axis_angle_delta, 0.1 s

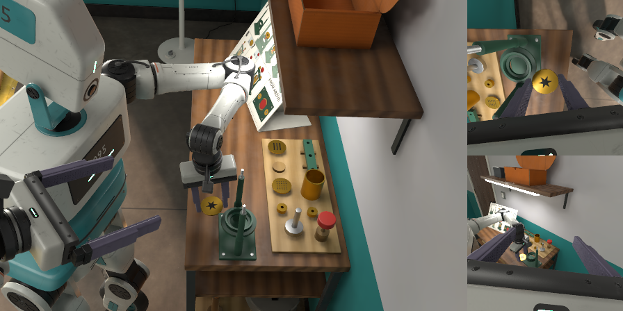R 330 -171 535, 46 85 -27, 87 -49 -7, 128. L 346 159 122, 5 10 -99, -84 -54 -10, 59. Base. Camera 624 -578 1154, -21 65 -73, 93 37 7

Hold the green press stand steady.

right position: 0.0 0.1 0.0; rotation: -0.22 0.01 0.97 0.1
left position: 4.6 0.3 0.5; rotation: -0.70 0.34 0.63 5.5; gripper: 5.3
base: 0.0 0.0 0.0
